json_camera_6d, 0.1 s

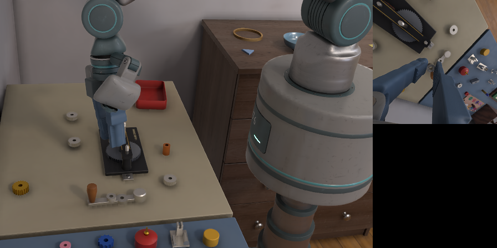R -142 31 949, 4 93 37, 61 27 -75, 17. Base. Camera 652, 10 -85 -52
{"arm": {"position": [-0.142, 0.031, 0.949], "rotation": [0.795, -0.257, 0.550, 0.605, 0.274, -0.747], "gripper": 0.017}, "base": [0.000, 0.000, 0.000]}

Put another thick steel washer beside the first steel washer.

{"arm": {"position": [-0.141, 0.057, 0.913], "rotation": [0.923, -0.124, 0.365, 0.385, 0.315, -0.867], "gripper": 0.013}, "base": [0.000, 0.000, 0.000]}
